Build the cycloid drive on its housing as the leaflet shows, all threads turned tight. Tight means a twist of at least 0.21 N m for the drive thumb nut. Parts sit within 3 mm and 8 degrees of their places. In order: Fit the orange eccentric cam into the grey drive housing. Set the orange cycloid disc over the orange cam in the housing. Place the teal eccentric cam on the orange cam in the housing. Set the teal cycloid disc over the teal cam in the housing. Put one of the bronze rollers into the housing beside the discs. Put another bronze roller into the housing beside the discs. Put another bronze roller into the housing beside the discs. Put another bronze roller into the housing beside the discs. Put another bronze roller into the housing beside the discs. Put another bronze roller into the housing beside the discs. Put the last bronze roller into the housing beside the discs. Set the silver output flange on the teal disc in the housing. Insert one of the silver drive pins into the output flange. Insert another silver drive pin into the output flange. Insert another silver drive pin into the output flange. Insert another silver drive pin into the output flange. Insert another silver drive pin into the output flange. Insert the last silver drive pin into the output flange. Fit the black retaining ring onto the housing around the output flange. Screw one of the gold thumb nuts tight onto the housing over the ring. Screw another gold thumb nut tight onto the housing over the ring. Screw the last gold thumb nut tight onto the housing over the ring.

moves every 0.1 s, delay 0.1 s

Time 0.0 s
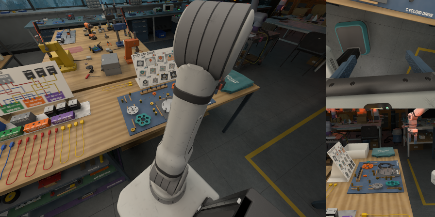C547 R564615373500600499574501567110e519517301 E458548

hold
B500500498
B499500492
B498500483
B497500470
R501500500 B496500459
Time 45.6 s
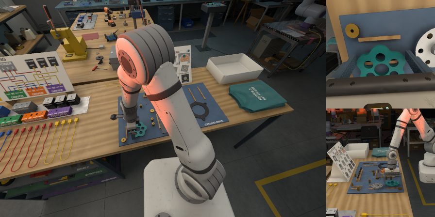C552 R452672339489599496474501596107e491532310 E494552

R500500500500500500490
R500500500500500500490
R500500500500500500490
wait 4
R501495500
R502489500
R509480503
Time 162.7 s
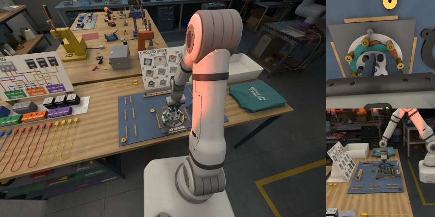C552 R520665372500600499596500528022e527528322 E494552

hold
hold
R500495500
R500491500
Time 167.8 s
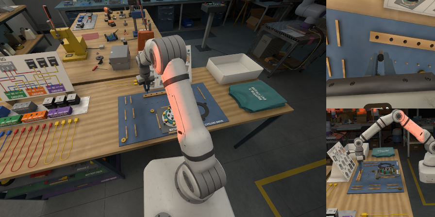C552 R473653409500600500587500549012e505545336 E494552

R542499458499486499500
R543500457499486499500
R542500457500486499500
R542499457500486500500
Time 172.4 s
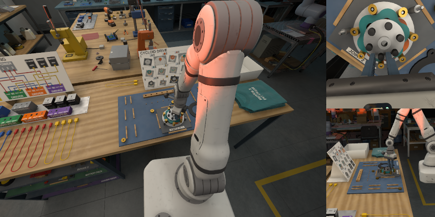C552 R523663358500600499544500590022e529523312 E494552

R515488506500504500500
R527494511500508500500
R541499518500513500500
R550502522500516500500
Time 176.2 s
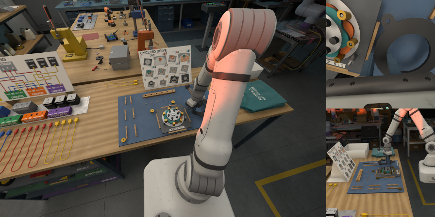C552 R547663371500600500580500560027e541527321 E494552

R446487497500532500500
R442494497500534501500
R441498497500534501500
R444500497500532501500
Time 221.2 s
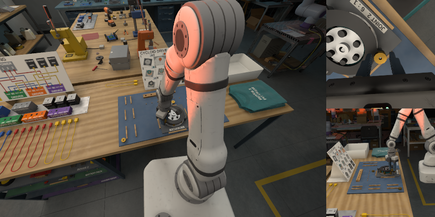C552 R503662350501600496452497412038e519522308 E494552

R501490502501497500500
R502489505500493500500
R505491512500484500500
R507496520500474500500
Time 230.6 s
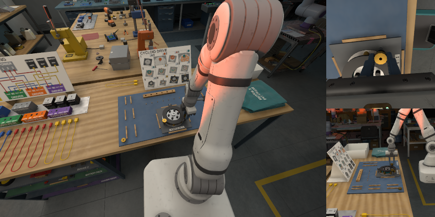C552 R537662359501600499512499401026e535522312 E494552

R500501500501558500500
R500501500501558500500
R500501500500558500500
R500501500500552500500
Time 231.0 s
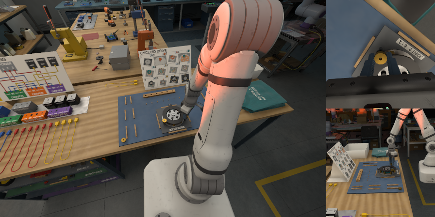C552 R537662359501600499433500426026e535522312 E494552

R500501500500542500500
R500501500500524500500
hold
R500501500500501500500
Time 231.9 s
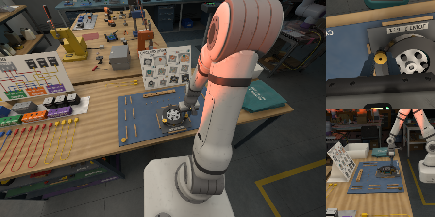C552 R537662359501600499402500479027e535522312 E494552

R500500500500497500500
R500500500500483500500
R500500500500467500500
R500500500500454500500
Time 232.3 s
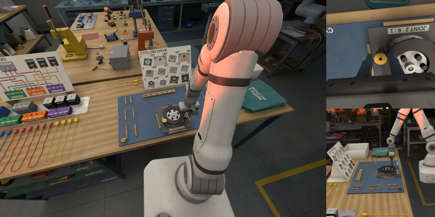C552 R537662359501600499405500469035e535523312 E494552

R500499500500446500500
R500499500500442500500
R500500500500441500500
R500500500500441500500
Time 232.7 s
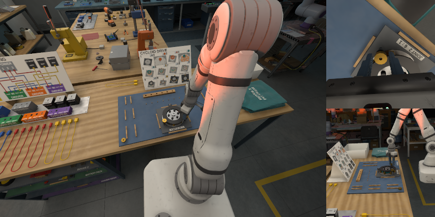C552 R537662359501600499452500412035e535522312 E494552

R500500500500441500500
R500500499500441500500
R500500499500442500500
R500500500500442500500
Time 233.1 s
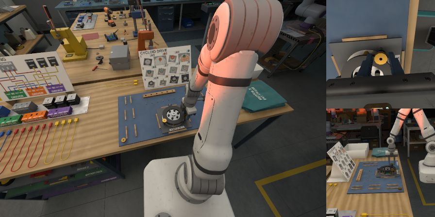C552 R537662359500600500536500407035e535522312 E494552

R500500500500441500500
R500500500500441500500
R500500500500441500500
R500500500500441499500
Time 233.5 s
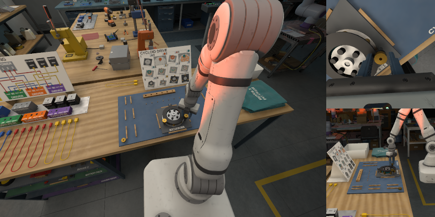C552 R537662358500600500594500467035e535522312 E494552

R500500500500442499500
R500499500500442500500
R500499500500441500500
R500500500500441500500
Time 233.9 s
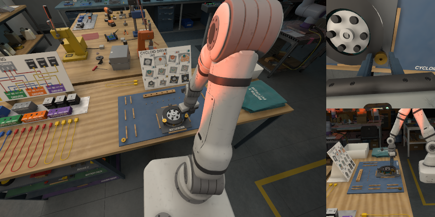C552 R537662359500600500586500550035e535522312 E494552

R500500499500441500500
R500500500500442500500
R500500500500442500500
R500500500500441499500
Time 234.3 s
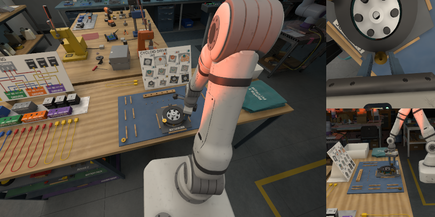C552 R537662358500600499517501598035e535522312 E494552

R500500500500442500500
R500500499500449500500
R501500500500459500500
R500499500500476500500
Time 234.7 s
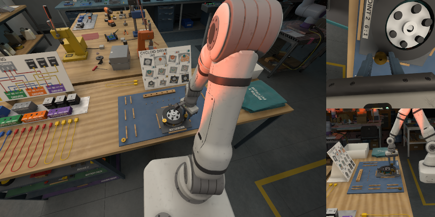C552 R537662358500600499439501580035e535523312 E494552

hold
hold
hold
R500500500500500500465
hold
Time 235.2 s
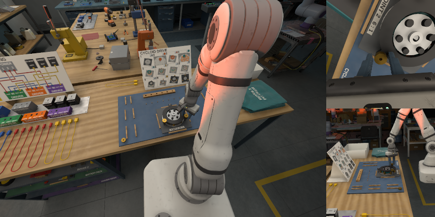C552 R537662358500600499424501565035e535522312 E494552

hold
hold
hold
hold
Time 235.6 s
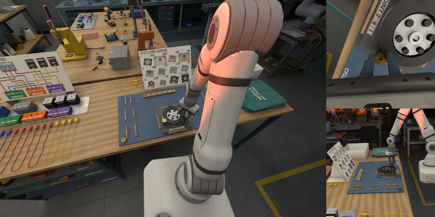C552 R537662358500600499424501565027e535523312 E494552

R500500500500509500500
R500500500500524500500
R500500500500540500500
R500500500500551500500
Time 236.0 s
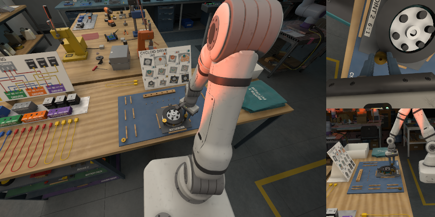C552 R537662358500600499441501581027e535523312 E494552

R500500500500556500500
R500500500500558500500
R500500500500559500500
R500500499500559500500
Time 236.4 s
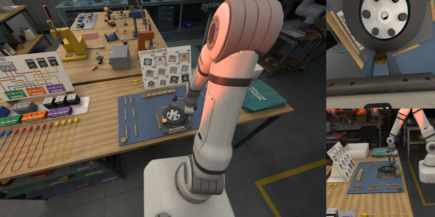C552 R537662359500600499520501598027e535523312 E494552

R500500499500559500500
R500500499500559500500
R500500499500558500500
R500500499500558500500
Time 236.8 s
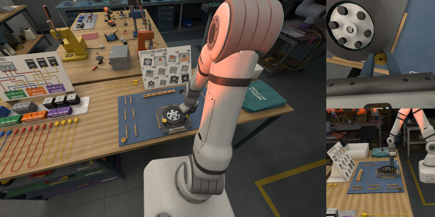C552 R537662359500600499588500548027e535522312 E494552

R500500499500559500500
R500500499500559500500
R500500499500559500500
R500500499500559500500
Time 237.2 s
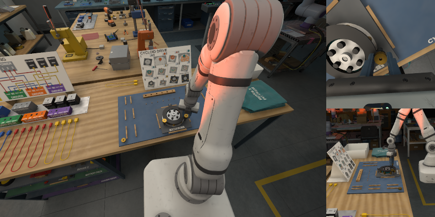C552 R537662359500600500593500464027e535522312 E494552

R500500499500559500500
R499500499500558500500
R499500500500558500500
R499500500500559500500
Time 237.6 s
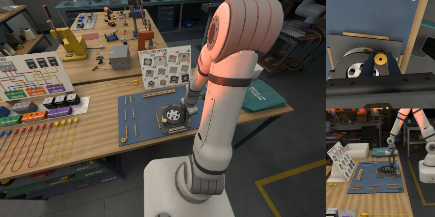C552 R537662359501600500533499406027e535522312 E494552

R499499500500559500500
R499499500500559501500
R500499500500559501500
R500499500500559500500
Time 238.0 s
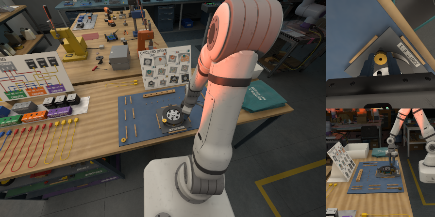C552 R537662358500600499449500414027e535522312 E494552

R500499500500554500500
R500499500500547500500
R500499500500533500500
R500499500500516500500
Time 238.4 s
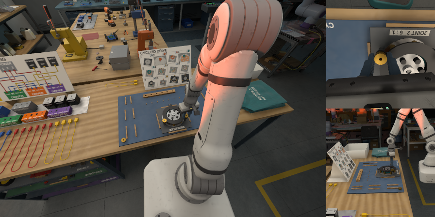C552 R537662358501600499404500471027e535523312 E494552

hold
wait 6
R500498500500500500510
R500498500500500500508
hold
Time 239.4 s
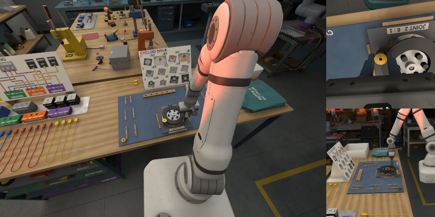C552 R537662358501600499402500479027e535523312 E494552

R500499500
hold
hold
R500500500500491500500
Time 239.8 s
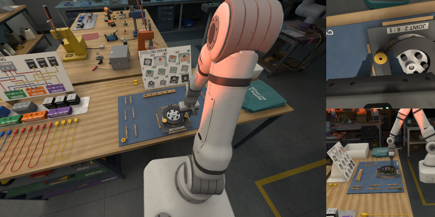C552 R537662359501600499402500479035e535522312 E494552

R500500500500476500500
R500500500500462500500
R500500500500452500500
R500499500500446500500
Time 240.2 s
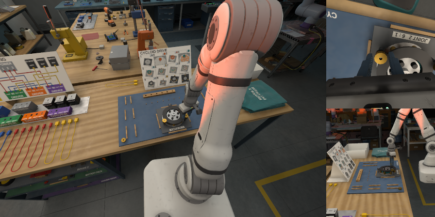C552 R537662359501600499419500441035e535522312 E494552

R500499500500444500500
R500500499500444500500
R500500499500445500500
R500500500500445500500
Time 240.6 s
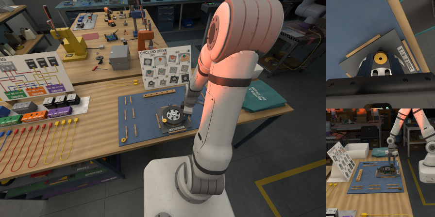C552 R537662358501600500488500401035e535522312 E494552

R500500500500444500500
R500500500500444500500
R500500500500444500500
R500500500500444500500
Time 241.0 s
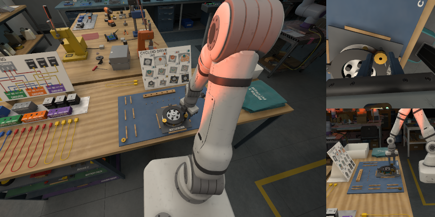C552 R537662359500600500564500423035e535522312 E494552

R500500500500444500500
R500499500500444499500
R500499500500444499500
R500500500500444500500
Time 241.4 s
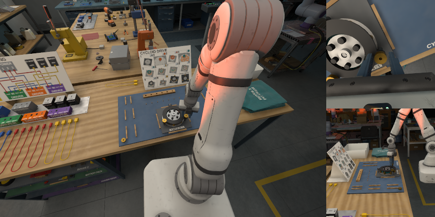C552 R537662359500600500600500496035e535522312 E494552

R500500500500445500500
R500500500500445500500
R500500499500444500500
R500500499500444500500
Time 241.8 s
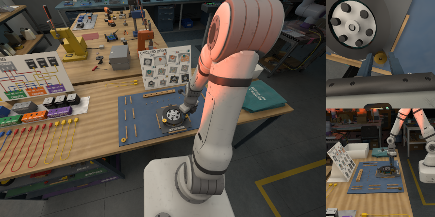C552 R537662359500600500571501570035e535522312 E494552

R500500500500444499500
R500500500500444499500
R500500500500444500500
R501499500500448500500
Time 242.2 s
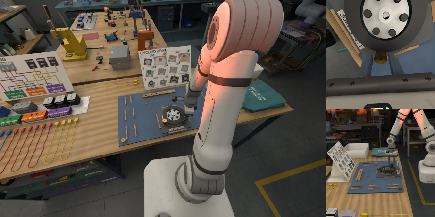C552 R537662358500600499496501600035e535522312 E494552

R500499500500455500500
R500500500500469500500
R500500500500485500500
hold
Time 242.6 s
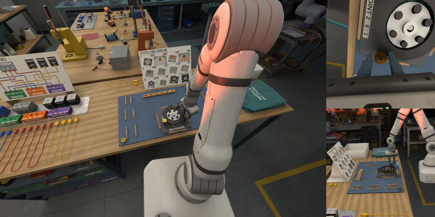C552 R537662359500600499443501582035e535522312 E494552

hold
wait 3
R500501500
hold
hold
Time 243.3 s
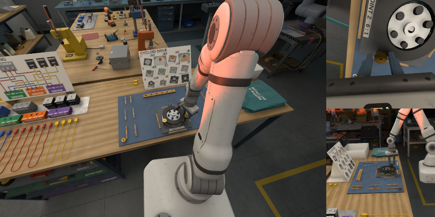C552 R537662359500600499442501582035e535522312 E494552

hold
R500500499500500500465
hold
hold
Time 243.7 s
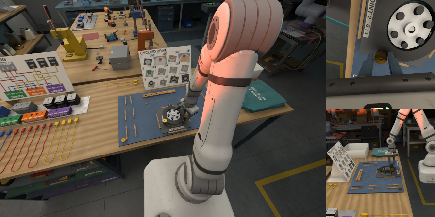C552 R537662358500600499442501582027e535523312 E494552

hold
R500499500500503500500
R500499500500516500500
R500499500500531500500
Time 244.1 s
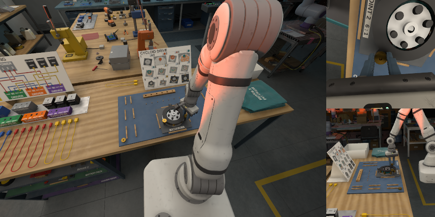C552 R537662358500600499446501584026e535523312 E494552

R500499500500544500500
R500499500500551500500
R500499500500555500500
R500499499500556500500
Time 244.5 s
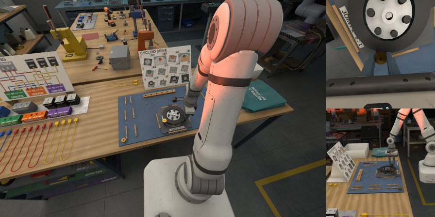C552 R537662358500600499510501600025e535523312 E494552

R500499499500556500500
R500499499500556500500
R500499499500556500500
R500499500500556500500
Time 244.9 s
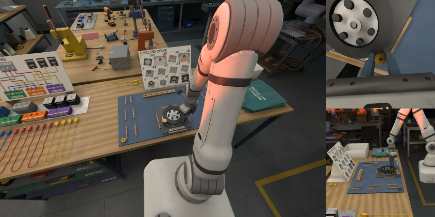C552 R537662358500600499580500560025e535523312 E494552

R500499500500556500500
R500499500500556500500
R500499500500556500500
R500499500500556500500
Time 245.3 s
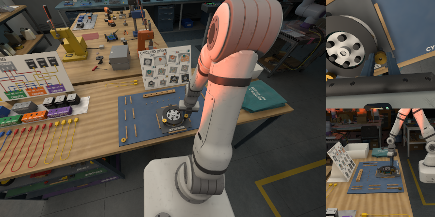C552 R537662359500600499598500482025e535523312 E494552

R500499500500556500500
R500499500500556500500
R500499500500556500500
R500499500500556500500
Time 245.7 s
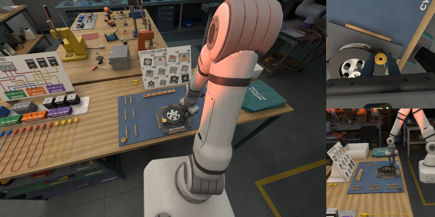C552 R537662359500600499553499415025e535523312 E494552

R500499500500556500500
R500499500500556500500
R500499500500556500500
R500499500500556500500
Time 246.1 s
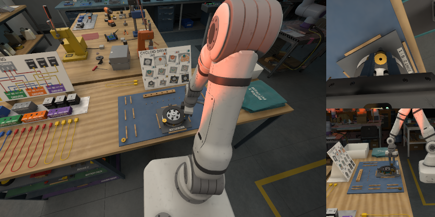C552 R537662359500600499474499403025e535523312 E494552

R500499500500556500500
R500499500500554500500
R500499500500548500500
R500499500500539500500
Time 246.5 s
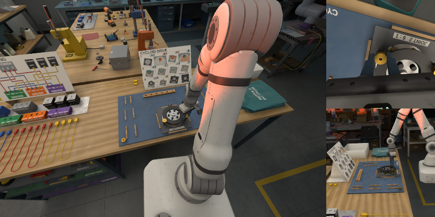C552 R537662358500600499412500452025e535523312 E494552

R500499500500523500500
R500499500500509500500
hold
hold
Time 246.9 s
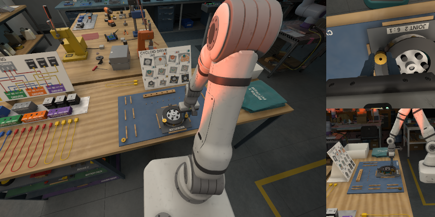C552 R537662358500600499402500479025e535523312 E494552

hold
hold
R500498500
hold
hold
R500498500500500500510
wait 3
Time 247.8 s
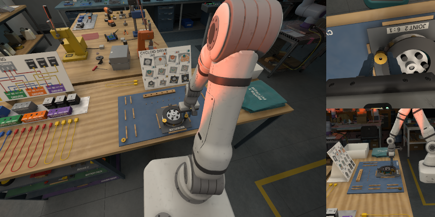C552 R537662359500600499402500479034e535523312 E494552

hold
hold
R500500500500491500500
R500500500500476500500
R500500500500462500500
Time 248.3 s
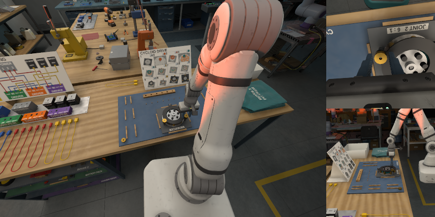C552 R537662359500600499403500474035e535522312 E494552

R500500500500452500500
R500500500500447500500
R500499500500445500500
R500499500500444500500
